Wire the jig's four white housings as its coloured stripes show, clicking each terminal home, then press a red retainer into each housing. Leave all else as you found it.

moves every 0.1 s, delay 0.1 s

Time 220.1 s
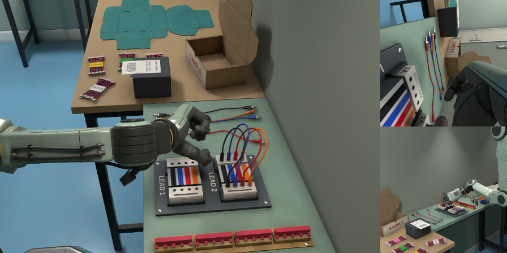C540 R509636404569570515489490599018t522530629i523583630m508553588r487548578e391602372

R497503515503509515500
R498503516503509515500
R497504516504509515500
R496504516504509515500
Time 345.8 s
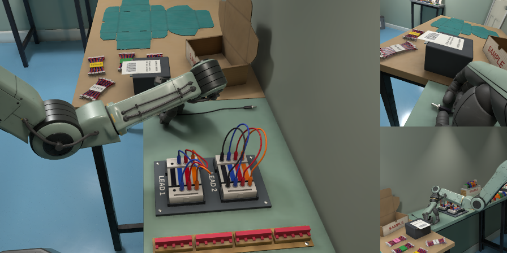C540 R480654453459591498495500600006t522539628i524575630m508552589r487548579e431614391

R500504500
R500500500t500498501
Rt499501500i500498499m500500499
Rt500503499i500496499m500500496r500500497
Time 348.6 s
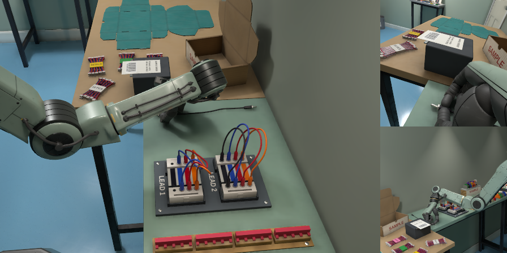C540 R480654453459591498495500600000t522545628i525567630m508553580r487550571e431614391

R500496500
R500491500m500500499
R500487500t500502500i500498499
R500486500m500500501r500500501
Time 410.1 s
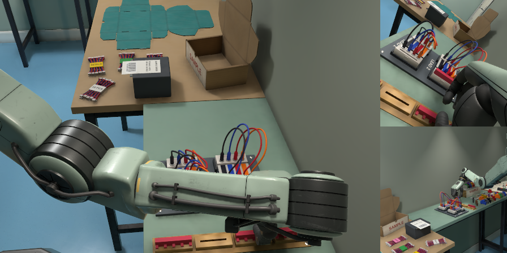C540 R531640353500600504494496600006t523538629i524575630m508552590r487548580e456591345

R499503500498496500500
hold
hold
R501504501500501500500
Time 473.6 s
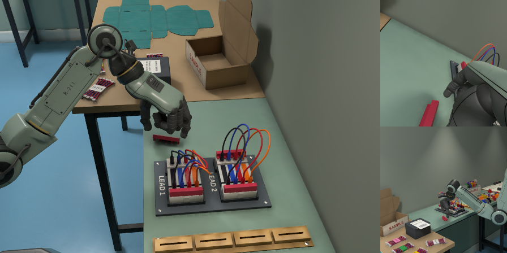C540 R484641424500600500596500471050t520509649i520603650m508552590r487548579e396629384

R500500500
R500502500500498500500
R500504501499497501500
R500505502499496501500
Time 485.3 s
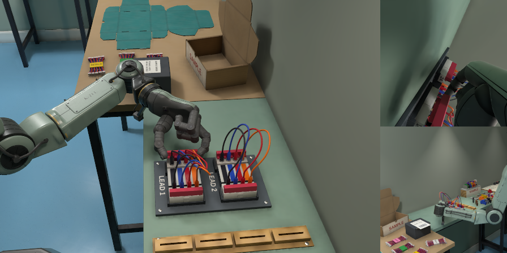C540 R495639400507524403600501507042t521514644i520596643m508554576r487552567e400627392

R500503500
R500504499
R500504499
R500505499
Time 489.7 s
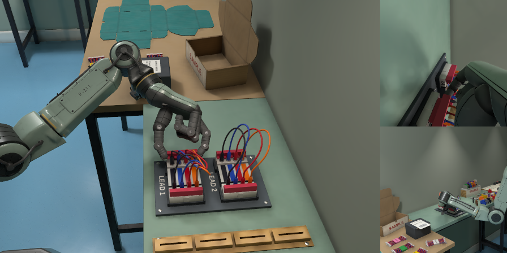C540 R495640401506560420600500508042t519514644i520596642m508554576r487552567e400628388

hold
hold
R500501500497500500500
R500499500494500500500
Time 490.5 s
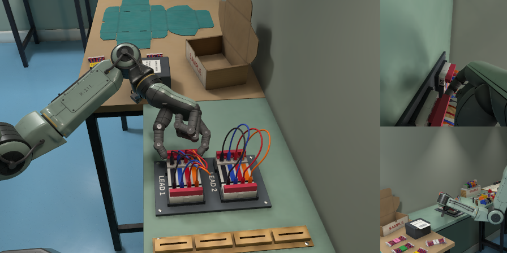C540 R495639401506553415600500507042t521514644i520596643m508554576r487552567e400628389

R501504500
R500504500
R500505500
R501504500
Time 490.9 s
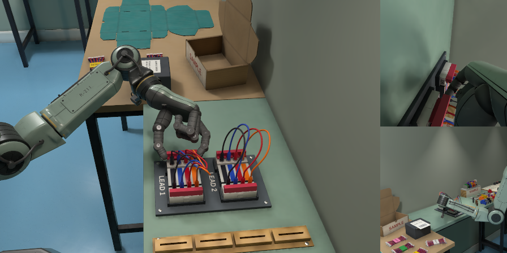C540 R495641401507552415600500507042t521514644i520596643m508554576r487552567e399628389

hold
R500500500
hold
hold
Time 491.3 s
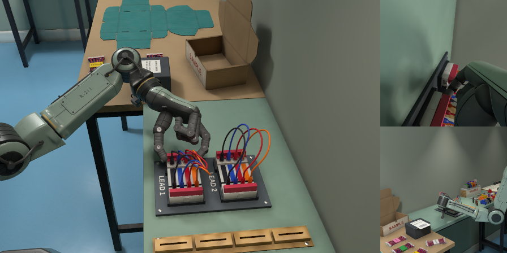C540 R495641401507552415600500507042t521514644i520596643m508554576r487552567e399628389

R500502500t503533493i503472493
R500504500
R500506500i504471493
R500508500
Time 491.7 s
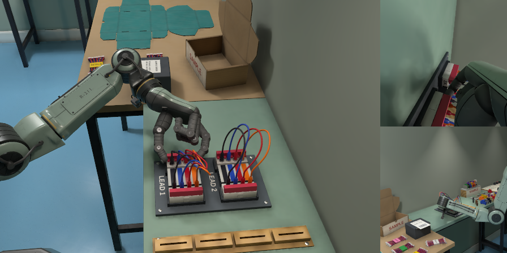C540 R495642401507552415600499507041t519514644i519596642m508554576r487552567e399628389

R500510499
R500511499
R500512499t506533494i505471492
R500513499
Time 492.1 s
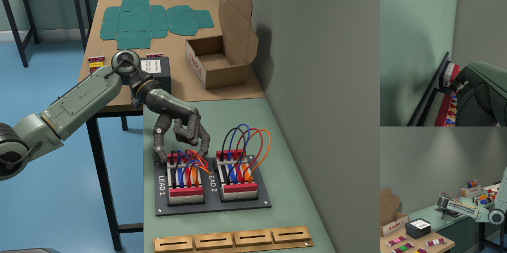C540 R495643401507552415600498507041t515515644i519596642m508554576r487552567e399628389

R500513499
hold
R500508498
R500504498
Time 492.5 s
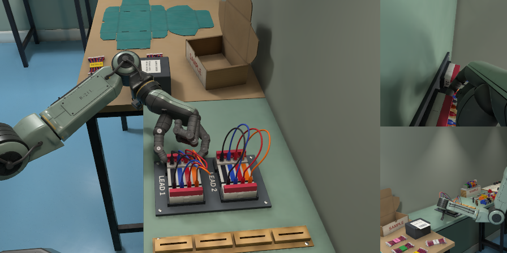C540 R495643401507552415600498507041t513515644i519596642m508554576r487552567e399628389

R500502499
R500501499
R500501499
Rt505533494
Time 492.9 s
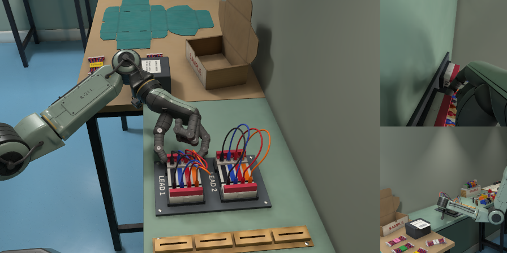C540 R495643401506552415600499507041t516514644i520596642m508554576r487552567e399628389

hold
hold
R500500500500500500500
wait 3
R500501500t502520497i502482496
R500502499t500503500i500497500
R500503499499499500500t500500501i500500501
Ri500500502
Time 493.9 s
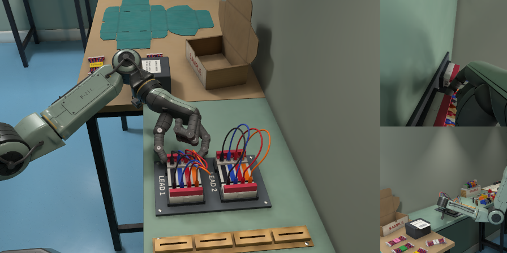C540 R495643401506552415600499507042t516514644i520597642m508554576r487552567e399628389

Rt501499503i500500503
Rt501501503i501500504
Rt499498504i501500506
Rt501496502i501504505m500499506r500498505
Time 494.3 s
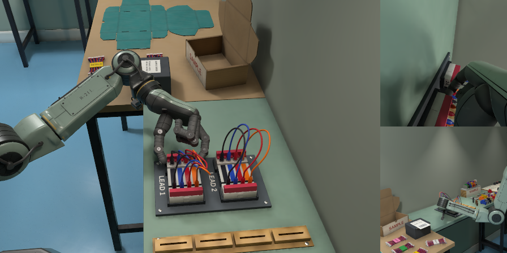C540 R495643401507551414600499508046t516511647i520599646m508554576r487552567e399628389

Rt503495502i500506504m500499507r500496508
Rt505498500m500500507r500497509
Rt502500500i499501500m500500507r500499507
Rm500499506r500500505
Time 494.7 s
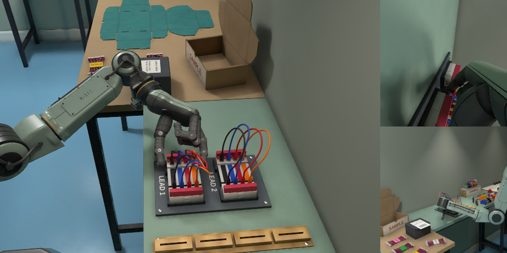C540 R495643401507551414600499508053t519507649i520605651m508554583r487548575e399628388

Ri499499499m500499505
Ri500500499m500499503
Rr500500501
hold
hold
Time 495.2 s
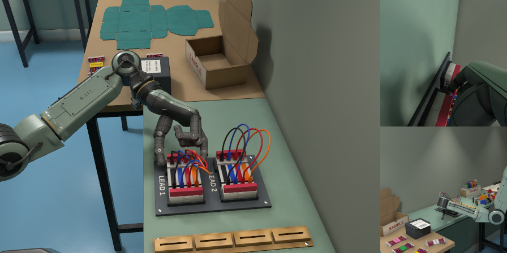C540 R495643401507551414600499508050t519508649i520604650m508552589r487549580e399628388

R500499500
hold
R500499500
R500498501
R500496503
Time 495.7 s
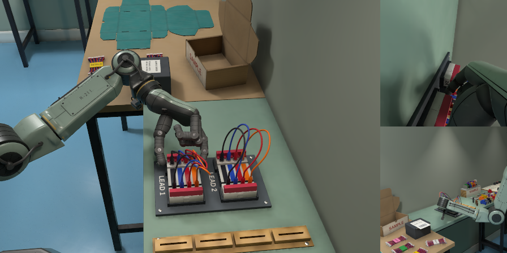C540 R495643401507551414600499508050t519508649i520604650m508552589r487549580e399628389

R499492507
R499486512
R499479517
R499471521500500501500
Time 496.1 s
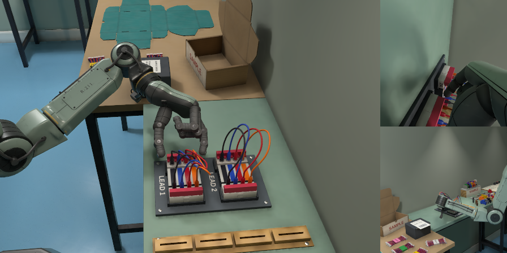C540 R495638405507551414600499508050t519508649i520604650m508552589r487549580e400627391

R499465522
R499462520
R499463517
R499466514
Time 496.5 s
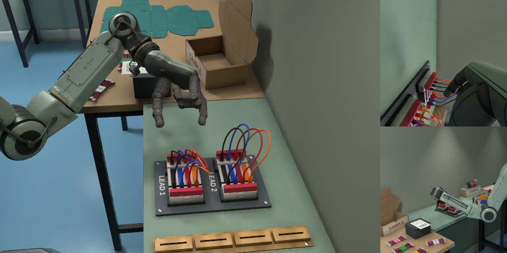C540 R494622414507551415600500508050t519508649i520604650m508552589r487549580e406623399

R499471512
R499478510
R499485507
R500491504
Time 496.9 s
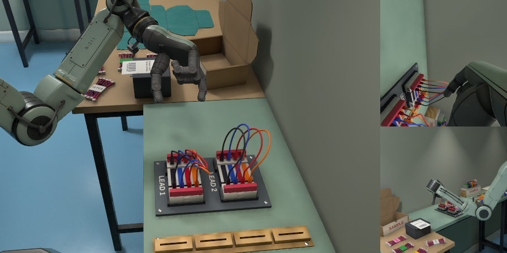C540 R493611419507552415600500508050t519508649i520604650m508552589r487549580e410619406

R500495502
R500498501
hold
hold
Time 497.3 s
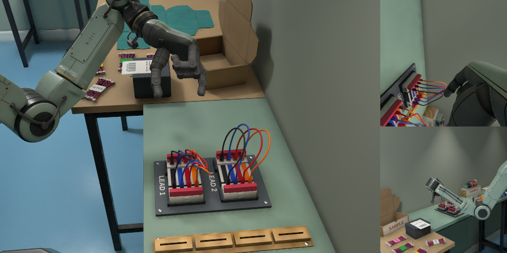C540 R493609420507551414600500508050t519508649i520604650m508552589r487549580e411618408

hold
hold
hold
hold
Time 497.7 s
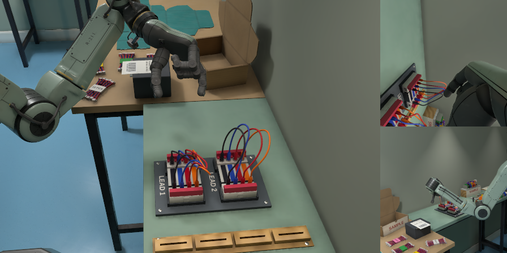C540 R493609420507551414600500508050t519508649i520604650m508552589r487549580e411618408

hold
hold
hold
hold
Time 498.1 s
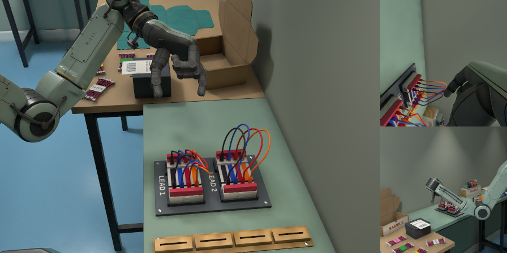C540 R493609420507551414600500508050t519508649i520604650m508552589r487549580e411618408

done
